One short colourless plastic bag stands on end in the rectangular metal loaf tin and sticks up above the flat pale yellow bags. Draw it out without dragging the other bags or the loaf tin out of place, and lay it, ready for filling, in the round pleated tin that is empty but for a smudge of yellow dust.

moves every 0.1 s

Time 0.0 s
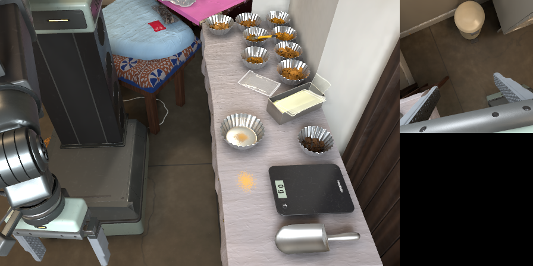C549 R435657315504600492401504509110e423590343

R500500500500500500460
R506500506500499500460
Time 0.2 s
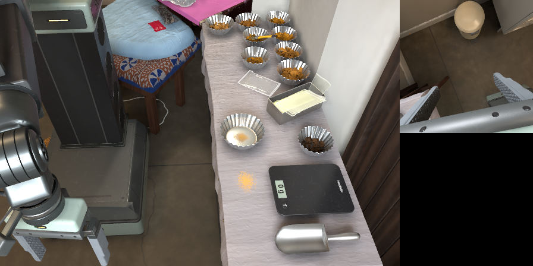C549 R435657315504600492401504509110e423590343

R514500515499498500460
R524499526498497500500
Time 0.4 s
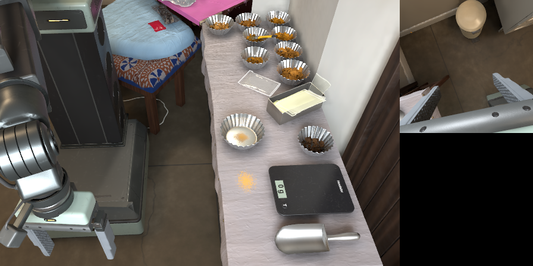C549 R439657319504600491400504507090e425590346

R532499535498496500460
R537499540498495499481
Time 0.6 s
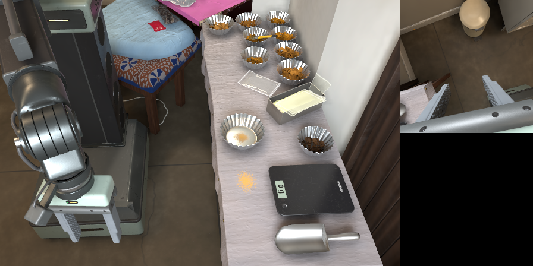C549 R446656327504599489400504504056e431590353

R539499541498495499500
R539499541498495499500
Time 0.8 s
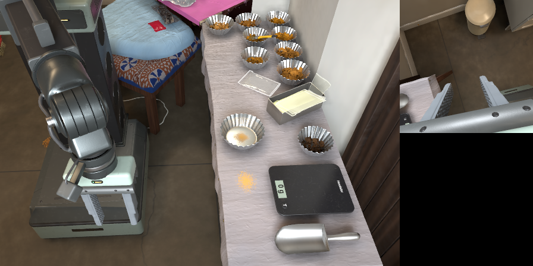C549 R452656333505599488400505501056e437590362

R539499541498494499500
R539499541498494499500
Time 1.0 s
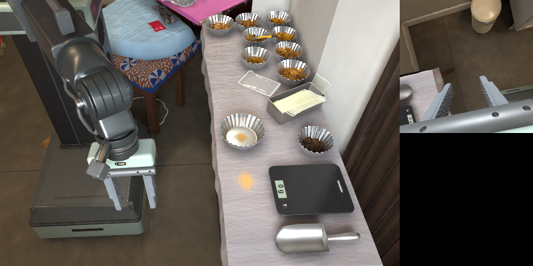C549 R463656344506599486400505496056e443590371

R539499541498495499500
R539499541498495498500
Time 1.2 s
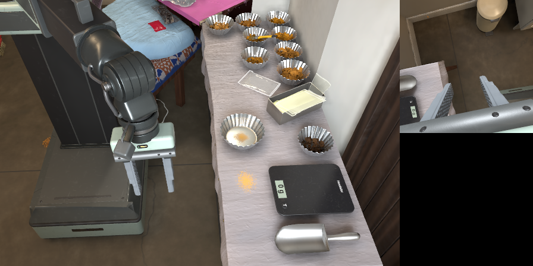C549 R471656352507599484400505492056e449590379

R539499541499495498500
R539499541499495498500
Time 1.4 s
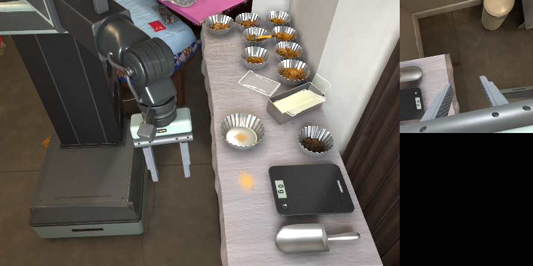C549 R479656361508598484401507489056e455590388

R539499541499495498500
R538499541498494498500
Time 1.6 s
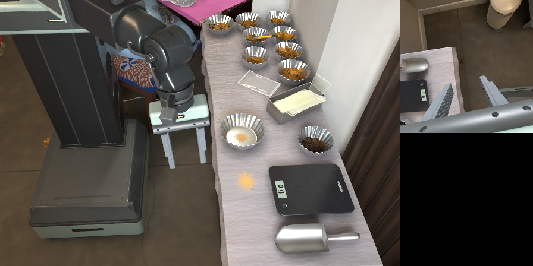C549 R487656369510598483401507485056e461590395

R539498541498494498500
R539499541499495498500
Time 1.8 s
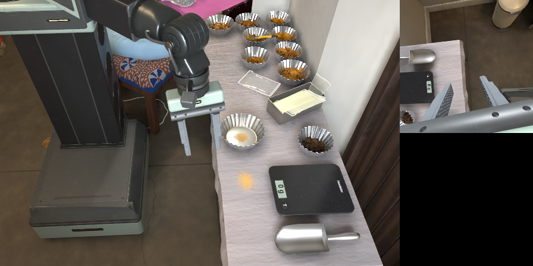C549 R494655376511598481402508481056e467590404

R539499541499495497500
R539498541499495497500
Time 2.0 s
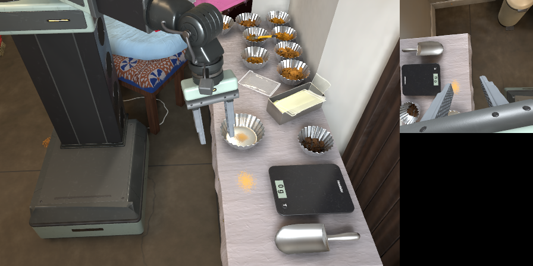C549 R504655386514597481403510477056e473590411

R539498542499494497500
R539499541499494498500
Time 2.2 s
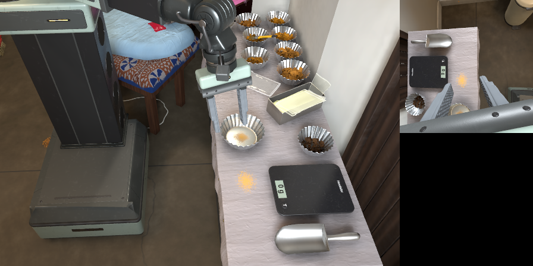C549 R512655395516597480404511473056e478590419

R539498541499495498500
R539498541499495497500
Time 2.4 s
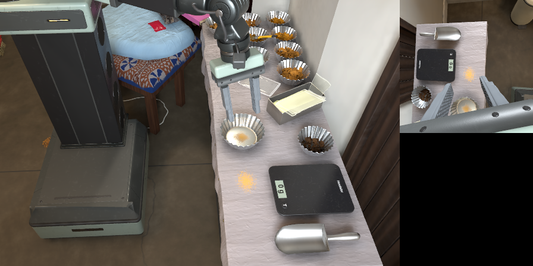C549 R519654402518596480405511470056e485590426

R538498541499494497500
R539498541500494497500
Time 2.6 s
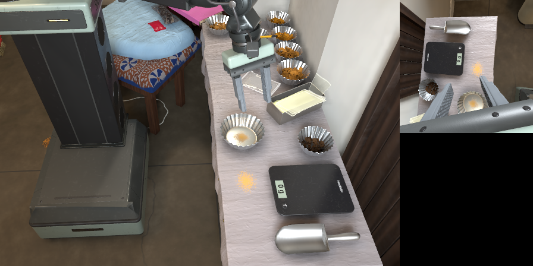C549 R529654412521596480407513465056e490590433

R540498542500495497500
R539498541499495497500
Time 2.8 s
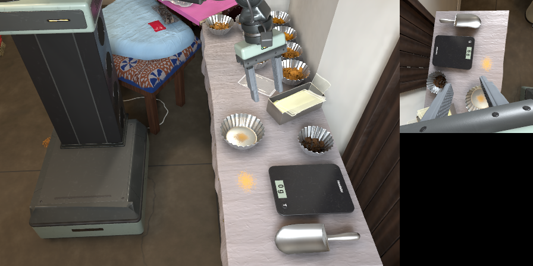C549 R535654419523595480408514463056e497590440

R539498542499494498500
R539498542499494497500
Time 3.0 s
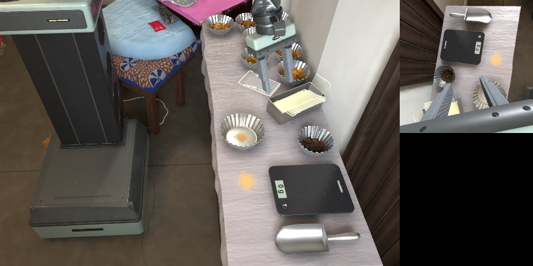C549 R543653427525595480410515459056e503590447

R540498542500494497500
R539498542500495497500
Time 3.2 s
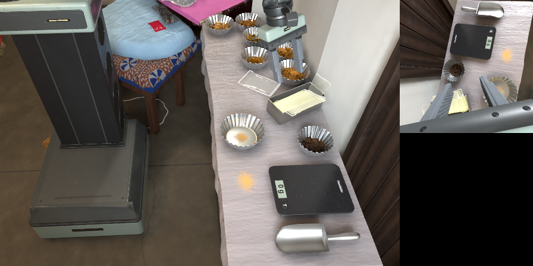C549 R552653436527594480412516455056e509590455

R539498541499495497500
R539497541499494497500
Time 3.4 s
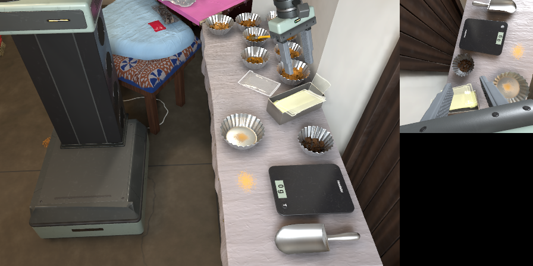C549 R562652447530593480415517451056e516590462

R538497541499494497500
R538498541500495497500
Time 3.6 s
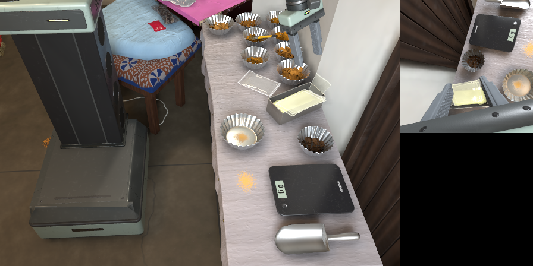C549 R570652455533593481417519448056e522590469

R539498542500495497500
R539497542499495497500
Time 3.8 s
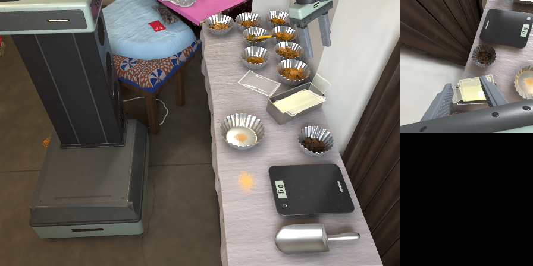C549 R576652462534592482419520445056e529590476

R538497541499495497500
R537497539499495498500
